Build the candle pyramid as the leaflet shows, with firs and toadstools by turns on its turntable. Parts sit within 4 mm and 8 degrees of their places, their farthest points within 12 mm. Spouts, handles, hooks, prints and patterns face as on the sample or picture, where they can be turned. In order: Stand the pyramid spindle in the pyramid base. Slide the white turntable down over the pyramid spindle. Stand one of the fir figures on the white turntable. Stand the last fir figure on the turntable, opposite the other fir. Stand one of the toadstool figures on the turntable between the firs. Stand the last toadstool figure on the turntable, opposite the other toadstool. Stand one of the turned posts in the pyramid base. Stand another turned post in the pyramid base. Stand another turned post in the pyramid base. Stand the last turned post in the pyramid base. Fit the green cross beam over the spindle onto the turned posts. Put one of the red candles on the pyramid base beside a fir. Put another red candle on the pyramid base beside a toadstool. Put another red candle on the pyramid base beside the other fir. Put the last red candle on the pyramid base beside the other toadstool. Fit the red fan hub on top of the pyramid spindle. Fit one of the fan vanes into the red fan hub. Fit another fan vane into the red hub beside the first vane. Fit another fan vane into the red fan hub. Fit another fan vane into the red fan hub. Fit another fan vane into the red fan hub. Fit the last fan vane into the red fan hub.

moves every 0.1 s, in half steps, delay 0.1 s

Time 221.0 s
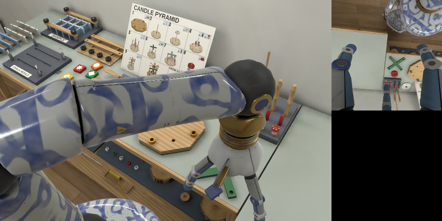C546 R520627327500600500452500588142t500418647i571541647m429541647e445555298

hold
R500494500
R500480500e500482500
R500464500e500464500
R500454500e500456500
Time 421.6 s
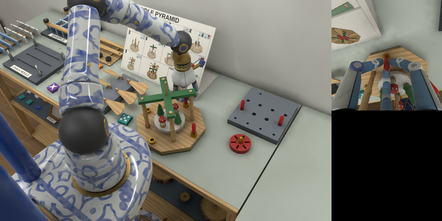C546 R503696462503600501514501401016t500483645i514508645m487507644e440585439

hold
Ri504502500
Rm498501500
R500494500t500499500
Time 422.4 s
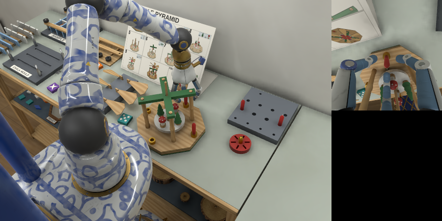C546 R503692462503600502514501401049t500467646i528516646m472516646e439582438

R513466508500494500500
R533480517498490501500
R557492526499484503500
R581502528499478503500e565538519
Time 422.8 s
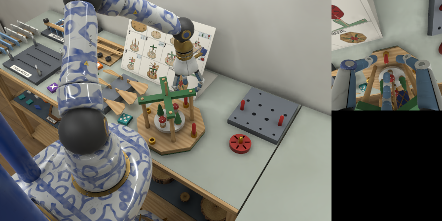C546 R506685464503600501518501402049t500467646i528516646m472516646e441580436

R597508525501474502500
R604510515501474502500
R609510498501474502500
R607510480501472502500
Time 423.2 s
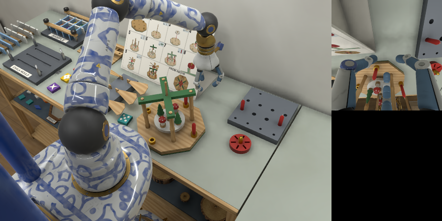C546 R526685469501600500535500406049t500467646i528516646m472516646e458589439

R601510463502472499500
R591508451502474499500
R576506448501476502500
R556504452500482500500e544512481
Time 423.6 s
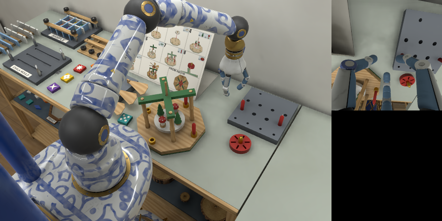C546 R548687462501600500553500416049t500467646i528516646m472516646e477595435

R537502465502488499500e525506488
R518500479502492499500
R508500491
hold
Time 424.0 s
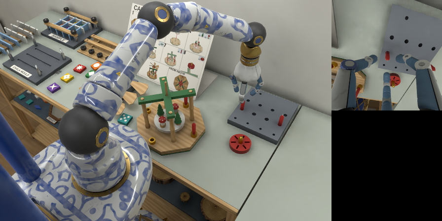C546 R557688454500600501562501422049t500467646i528516646m472516646e484597432

hold
R500500500
hold
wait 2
R500512500t500505500i496498500m505497500
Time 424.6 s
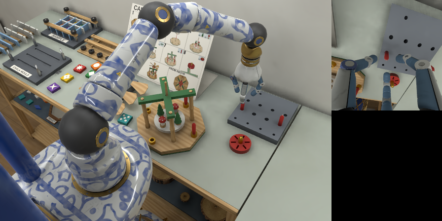C546 R557688454500600501562500422049t500467646i528516646m472516646e484597432

R500526500499502498500t500510500i491495500m509494500
R500540500t500511500i490494500m510494500
R498546501t500511500i490494500m510494500
R500538500t500511500i490494500m511494500
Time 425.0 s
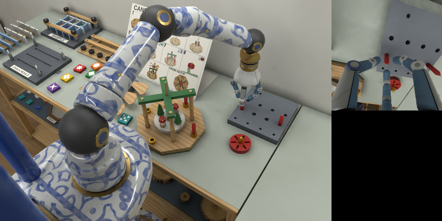C546 R557695454501600500562500421030t500477646i520511646m480511647e485600433

R500528500t500505500i497498500m503498500
R500514500t500504498i494497497m507496497
Rt500502500i498499500m503499500
Rt500503501i497498501m503498501
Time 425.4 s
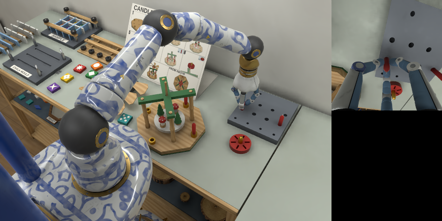C546 R557700454501600500562500421013t500485645i513507645m488507646e486603433

Rt500499500i501500500m501500500
Rt500503497i494497496m506496495
Rt500507495i489494493m511493492
Rt500509495i487493492m512493492
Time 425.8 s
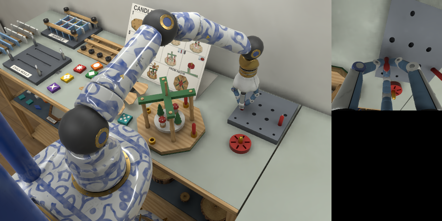C546 R557700454501600500562500421012t500485646i512507646m489506646e486603433

Rt500509496i488494493
R500498500m512494493
R500486500i488494493
R498474501t500509496i488493493m513494493
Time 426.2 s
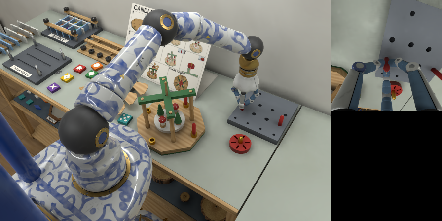C546 R557700454501600500562500421009t500487645i511506645m490505645e486603433

R494462500500498500500
R487454500500494500500
R465450501500488500500i487493492m513493492
R440448503498482501500
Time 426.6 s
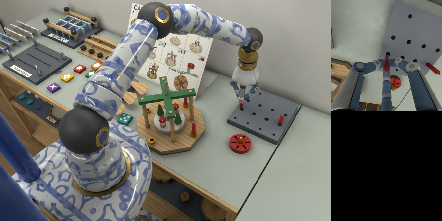C546 R555691454501600501564500423009t500487645i511506645m490505645e484597433

R419444503498478501500e428434505
R409440504498474501500e419430497
R404440504498474501500e418428487
R404440502498474501500e422430479
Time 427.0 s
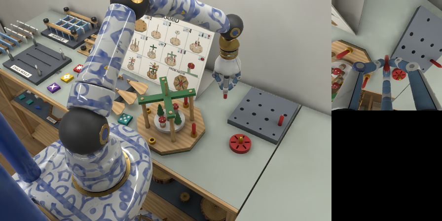C546 R537679455501600501577499436009t500487645i511506645m490505645e469583433

R404438502499474503500e424434472
R403438504499474503500
R403440504498474501500
R403442504498472501500
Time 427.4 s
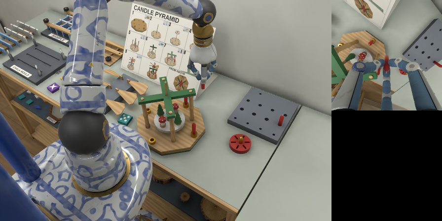C546 R516666455501600501587500451009t500487645i511506645m490505645e452568426

R401444505498474501500
R398452504498474501500
R400466503499476503500
R406478503499478503500
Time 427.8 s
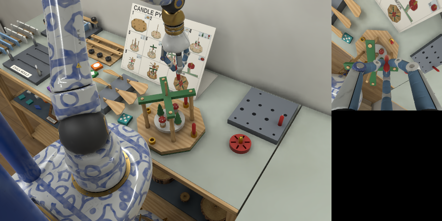C546 R497656456501600501595499468009t500487645i511506645m490505645e438556414

R415496503498480501500
R421514503498480501500e468492479
R427540503499480503500e472504499
R435566502499478503500
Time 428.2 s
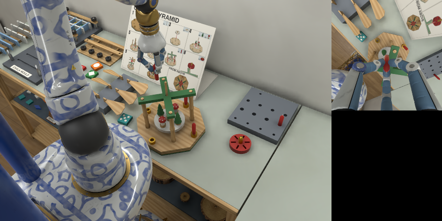C546 R476656457501600500599499485009t500487645i511506645m490505645e430551405

R450586502500476500500
R466598498500476500500
R480598498501476502500
R489588499501478502500
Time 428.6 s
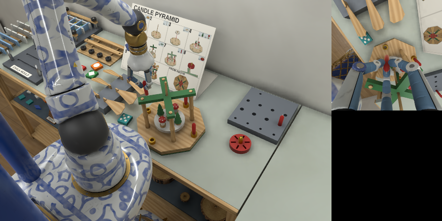C546 R466676457501600500600499503009t500487645i511506645m490505645e427556412

R496564499501486502500
R499540498500492500500
R500518500502496499500
R500504500
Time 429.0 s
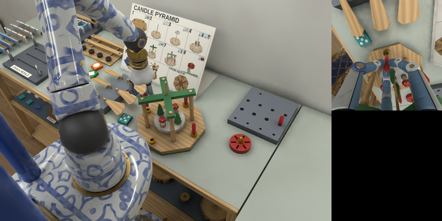C546 R465688457500600499599500513009t500487645i511506645m490505645e430562421

hold
hold
R500500500
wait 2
R500510500501500504500
R501520497502500506500
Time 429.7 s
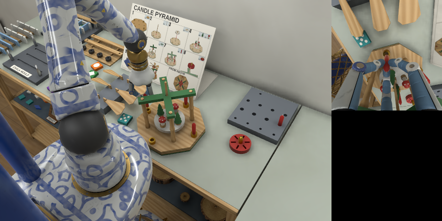C546 R465689457500600500599500513009t500487645i511506645m490505645e430563421

R501520497
R499518498501500502500
R500520500
R500520500
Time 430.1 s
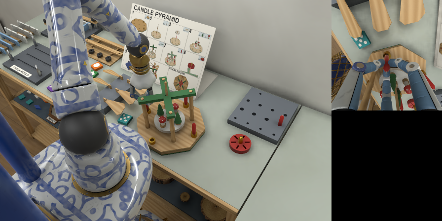C546 R465693457498600501599502513009t500487645i511506645m490505645e433564423

R500520500t500509495i488492493m512494493e502514514
R499522498e502514514
R500518500e503510510
R500508500e501504504
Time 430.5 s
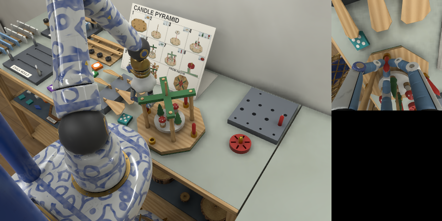C546 R465697457498600501599502513009t500487645i511506645m490505645e434567426

R498502501e500502500
R498498501e497498499
Re497498499
R500498500
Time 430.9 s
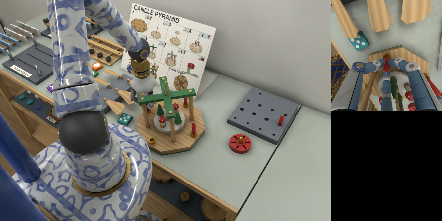C546 R465697457498600501599502513009t500487645i511506645m490505645e434567426

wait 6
Rt500507496i490495494m509496495
Rt500502499i497498498m503498498
Rt500499500i501500500m499500500
Rt500499500i501501500m499501500
Rt500498500i501501500m499501500
Rt500498500i502501500m498501500
Rt500494500i505503500m494504500
Rt500488501i511506501m488507501
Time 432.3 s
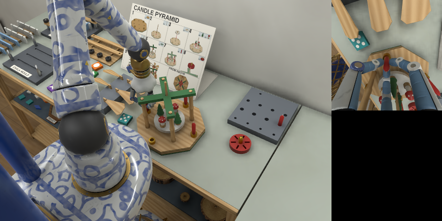C546 R465696457498600501599502513015t500483645i514507645m487507645e434567426

Rt500485501i513508501m486509501
Rt500489501i511507501m489507501
hold
hold
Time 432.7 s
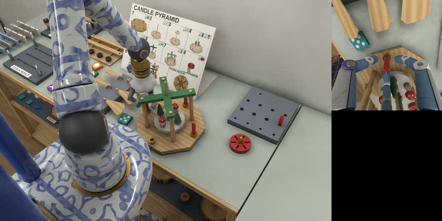C546 R465696457498600501599502513046t500468646i527515646m474515646e434567426

R500498500m498501500
R500488500
R500476500
R500460500
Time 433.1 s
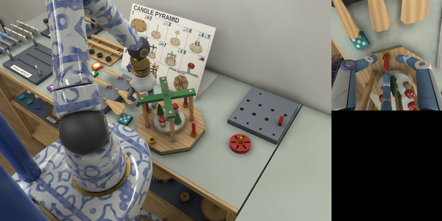C546 R465695457498600501599502513050t500468646i529516646m471517646e434566425

R500446500
R504428501
R513416502
R531412505
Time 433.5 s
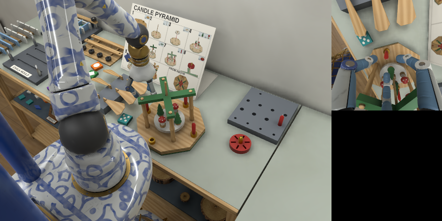C546 R466681457497600502599502513050t500467646i529516646m471517646e431559418

R551416509
R573432510499498498500e519490487
R589448509e528502508
R599468506
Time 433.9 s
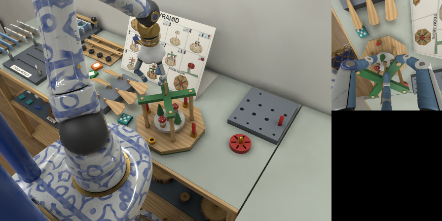C546 R478665458498600502599502514050t500467646i529516646m471517646e434554410

R606484503
R608496501
R606502497
R605510493
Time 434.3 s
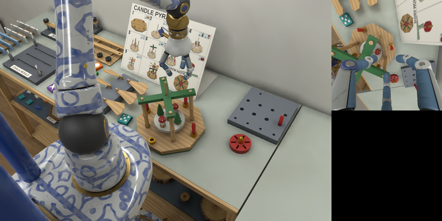C546 R501662459498600501599502514050t500467646i529516646m471517646e444557416

R606516489
R604520485
R601522482e564544523
R603522479499500498500e565546519
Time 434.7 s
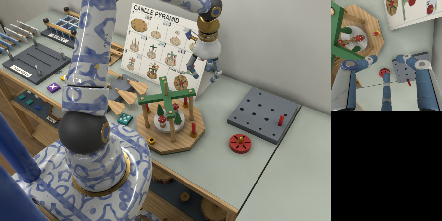C546 R524665456498600501599502514050t500467646i529516646m471517646e459565422

R602522477e571544511
R600522472e574542501
R599524468e574544495
R598522466e573548491
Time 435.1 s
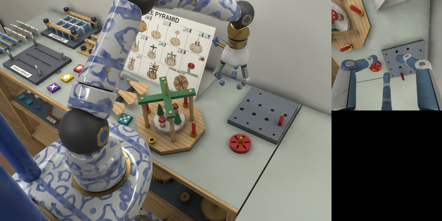C546 R543669451498600500599502514050t500467646i529516646m471517646e475575425

R598522464
R596522460501500497500
R595522456
R592526453
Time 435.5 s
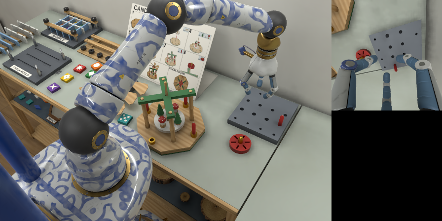C546 R567675442499600500599501514050t500467646i529516646m471517646e492587421

R586532455
R570542463
R550550471501500497500
R529544484
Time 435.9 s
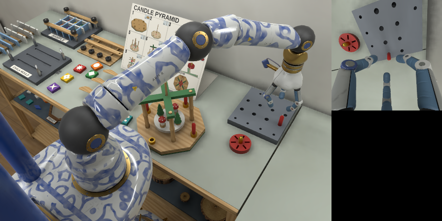C546 R584683433499600500599501514050t500467646i529516646m471517646e507602413

R511532494
R502516499
R500504500
R500500500
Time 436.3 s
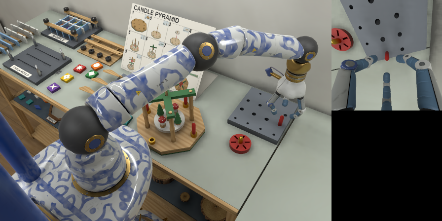C546 R587688432500600500599500514050t500467646i529516646m471517646e511608410

hold
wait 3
R500512500t500505500i496498500m504497500
R500526500t500511500i491495500m509495500
R500538500t500511500i490494500m510494500
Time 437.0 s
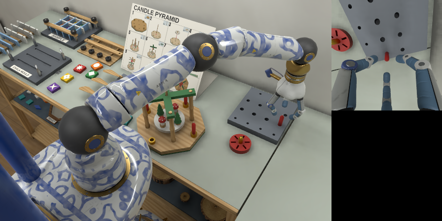C546 R587689432500600500599500514048t500469646i528516646m472516646e511609410

R500544500t500512500i490494500m510494500
R500538500t500512500i490494500m510494500
R500526500t500505500m508496500
R500512500t500504499i494497498m506497498
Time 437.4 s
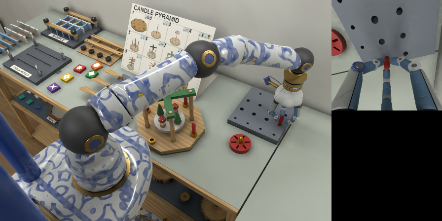C546 R587699432500600500599500514017t500485647i515509647m485509647e512614410

Rt500502500i498499500m502499500
Rt500501499i498499499m502499499
R500500500t500505497i492496496m508496496
Rt500510495i486492492m514492492
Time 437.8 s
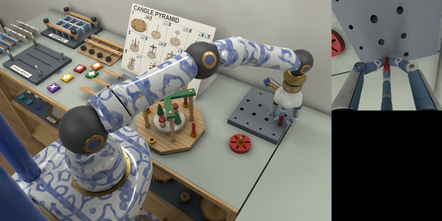C546 R587700432500600500599500514012t500487646i512507646m488507646e512615410

Rt500512494i484491490m516491490
Ri485492491
Rm515492491
R500498500t500510495
R500488500
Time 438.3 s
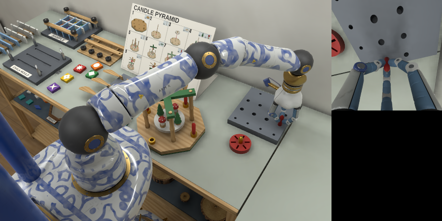C546 R587700432500600500599500514009t500488645i511506645m489506645e512615410

R500478500
R498468501500498500500
R494464500500494500500
R481464500500488500500e476458518
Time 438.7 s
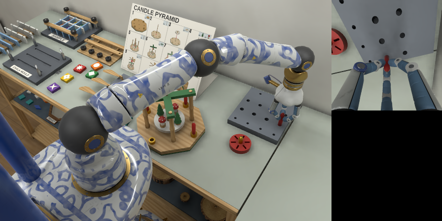C546 R587696432500600500599500515009t500488645i511506645m489506645e512612410

R465468501500480500500
R448472502500472500500
R435476500500468500500
R430476500498466501500
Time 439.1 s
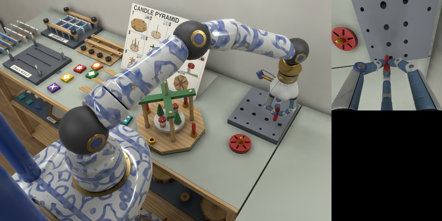C546 R582689432500600501597500526009t500488645i511506645m489506645e505600415

R429474500498466501500
R429476502498466501500
R431476501498466501500
R439478501498470501500
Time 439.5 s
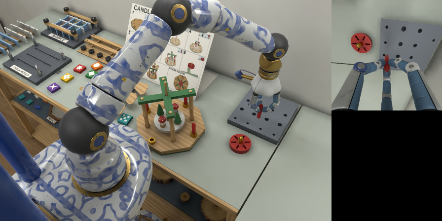C546 R564684432501600501585499552009t500488645i511506645m489506645e494584417

R449482500499474503500
R464486499499482503500
R477492501501488502500
R489496499
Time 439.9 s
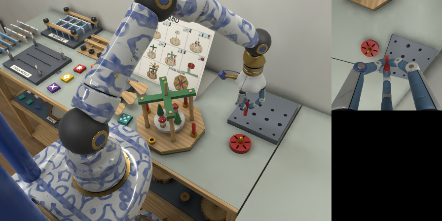C546 R553680432500600500573500568009t500488645i511506645m489506645e486575416

R497498499
hold
R500500500
B499500500
B490500500
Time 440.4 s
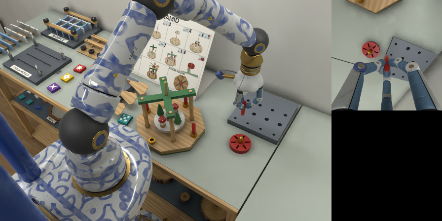C546 R552680432500600501572500570009t500488645i511506645m489506645e486574416

B476499501
B465498501
B463498501
B471499501
